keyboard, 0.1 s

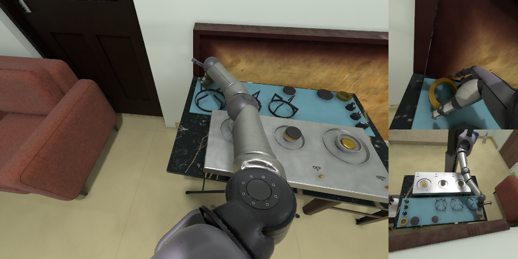R 72 538 728, -31 91 26, 64 0 77, 60, tips 13 -11 103, 12 88 104, 5 36 62, -8 34 55. Base. Head -40 55. Camera 1294, 0 82 57, 100 0 0

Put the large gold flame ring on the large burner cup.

> f4
